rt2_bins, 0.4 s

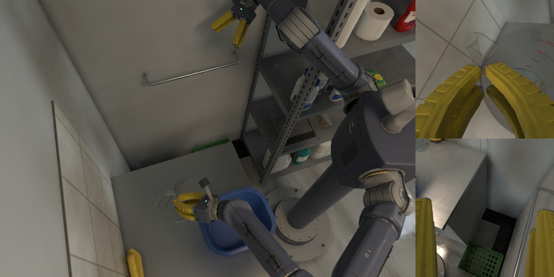R 599 -406 445, 59 58 -56, 65 -75 -9, 110. L 738 253 284, 84 -24 -48, -47 -76 -44, 2. Camera 629 563 1297, 1 -50 -87, -100 -5 1

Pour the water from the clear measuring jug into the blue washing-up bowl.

0 128 128 128 128 128 128 0 118 123 129 133 120 99 255
